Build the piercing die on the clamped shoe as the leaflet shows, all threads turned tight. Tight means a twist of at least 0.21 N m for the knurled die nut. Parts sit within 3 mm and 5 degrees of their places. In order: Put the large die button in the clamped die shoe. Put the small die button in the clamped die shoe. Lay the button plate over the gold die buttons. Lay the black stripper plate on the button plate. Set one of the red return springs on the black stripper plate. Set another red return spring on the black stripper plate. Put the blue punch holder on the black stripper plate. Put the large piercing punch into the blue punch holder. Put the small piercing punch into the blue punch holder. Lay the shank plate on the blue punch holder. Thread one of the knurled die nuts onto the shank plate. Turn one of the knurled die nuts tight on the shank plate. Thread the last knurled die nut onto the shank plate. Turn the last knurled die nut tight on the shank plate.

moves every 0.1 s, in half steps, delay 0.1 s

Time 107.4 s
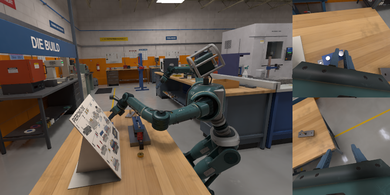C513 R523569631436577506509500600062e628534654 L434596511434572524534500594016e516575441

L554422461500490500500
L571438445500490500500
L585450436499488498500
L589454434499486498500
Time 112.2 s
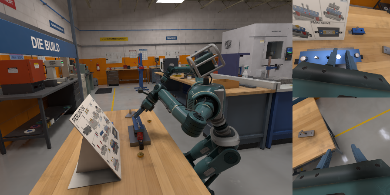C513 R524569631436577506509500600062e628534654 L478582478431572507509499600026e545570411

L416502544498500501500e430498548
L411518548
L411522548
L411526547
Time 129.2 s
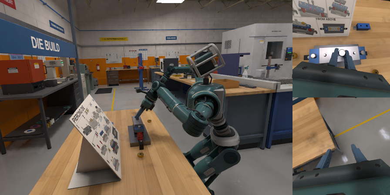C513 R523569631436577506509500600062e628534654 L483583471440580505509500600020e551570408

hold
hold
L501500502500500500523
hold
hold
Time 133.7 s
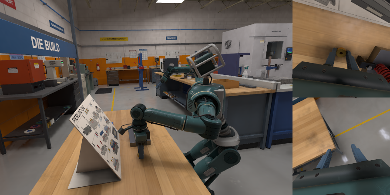C513 R523569631436577506509500600062e628534654 L490612418500600501482499598029e563572403

hold
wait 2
L500486500
L501466502500498500500
L498438507500488500500
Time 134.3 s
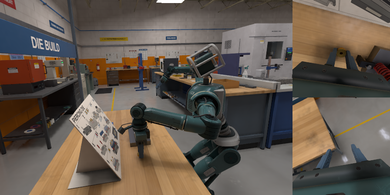C513 R523569631436577506509500600062e628534654 L491609419500600501482499598028e562572403

L498420511498480501500
L497434514498484501500
L499462513500490500500
L500482511501494497500
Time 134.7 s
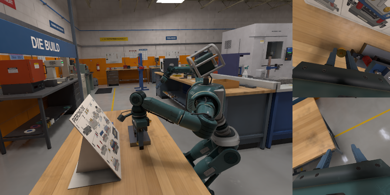C513 R524569631436577506509500600062e628534654 L490596421500600500472500596028e558571405

L498484511500494500500
L499484513500494500500e491492504
L499484513e491492505
Re499498498 L498484511500496500500e496482501
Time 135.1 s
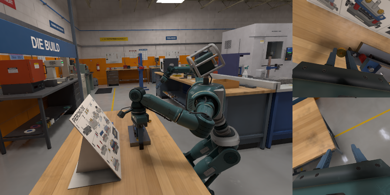C513 R523568631436577506509500600062e628534654 L490593424500600500468500595028e556570406

Re500500496 L498484511500494500500e499480503
L498478511500492500500e500474504
L499472515500490500500e495474504
L498460541500484500500e486464509
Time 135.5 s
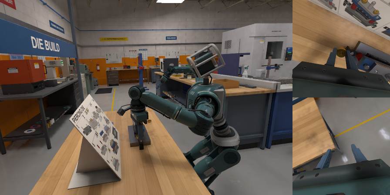C513 R523569631436577506509500600062e628533654 L490590426500600500464500593028e555567406

L497452572500478500500e477452517
L494456592500474500500e467446525
L493464599500472500500
L493480599500474500500
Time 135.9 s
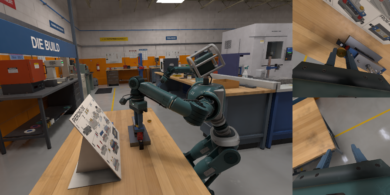C513 R524569631436577506509500600062e628534654 L488581443500600499448501586028e549557411

L493490595503476501500
L494504569503480501500
L496516536502488499500
L499516513500494500500
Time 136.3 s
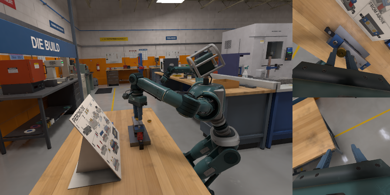C513 R523569631436577506509500600062e628534654 L487581458500600500437500577028e544552415

hold
hold
hold
hold
hold
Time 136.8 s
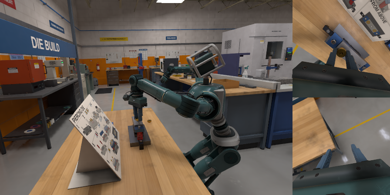C513 R523569631436577506509500600062e628534654 L487582458500600500436500577028e543553415

L501506502502500499500
L501512504
L501514504
L501512502
L500508500
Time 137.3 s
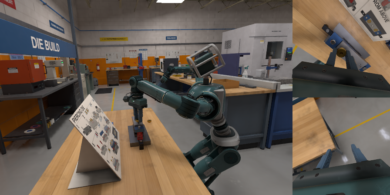C513 R523569631436577506509500600062e628534654 L487584459500600500436500577028e544554415

L500504500
hold
hold
L500502500500510500500
L500502500500524500500
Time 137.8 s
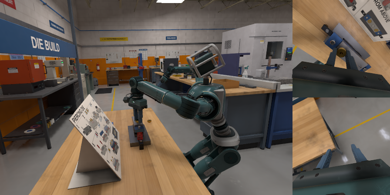C513 R524569631436577506509500600062e628534654 L487585459500600500438500578028e544554415

L500502500500558500500
L500502500500590500500e503502497
L500502500500604500500
L500502500500610500500
